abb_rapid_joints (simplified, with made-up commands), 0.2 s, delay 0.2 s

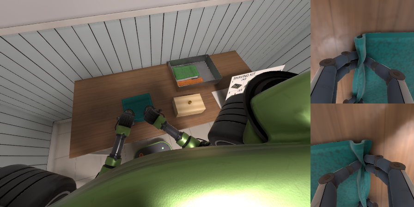R joints -36 -18 112 -27 -64 -135, 369 -69 16, 0 0 -100, -100 7 0, 5, tips 0 -10 140, 12 12 143, -12 13 144. L joints -30 -17 112 -18 -59 -152, 387 75 16, 0 0 -100, 99 -12 0, 6, tips 0 11 142, 12 -12 144, -12 -13 144. Torso joints 726. Base. Camera 90 -19 860, 41 -13 -90, -31 -95 0
T_ROB_R: MoveAbsJ [-35.8,-17.5,112.3,-27.1,-64.5,-135.0], v10, fine, tool0;
T_ROB_R: g_MoveTo 5.3;
T_ROB_R: Set_thumb [0.0,-9.9,140.2];
T_ROB_R: Set_index [11.5,11.8,143.0];
T_ROB_R: Set_middle [-11.5,13.0,143.5];
T_ROB_L: MoveAbsJ [-30.4,-16.6,111.7,-17.6,-58.8,-152.2], v10, fine, tool0;
T_ROB_L: g_MoveTo 6.3;
T_ROB_L: Set_thumb [0.0,10.8,142.0];
T_ROB_L: Set_index [11.5,-12.3,144.0];
T_ROB_L: Set_middle [-11.5,-12.9,144.2];
Set_torso [725.5];
Set_base [0.0,0.0,0.0];

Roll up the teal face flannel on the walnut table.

T_ROB_R: MoveAbsJ [-35.8,-17.5,112.3,-27.1,-64.4,-134.9], v10, fine, tool0;
T_ROB_R: g_MoveTo 30.2;
T_ROB_R: Set_thumb [0.0,-25.0,145.9];
T_ROB_R: Set_index [11.5,23.6,147.1];
T_ROB_R: Set_middle [-11.5,24.1,147.1];
T_ROB_L: g_MoveTo 23.3;
T_ROB_L: Set_thumb [0.0,21.6,145.6];
T_ROB_L: Set_index [11.5,-19.2,146.3];
T_ROB_L: Set_middle [-11.5,-18.9,146.6];
Set_base [-0.2,0.0,0.0];
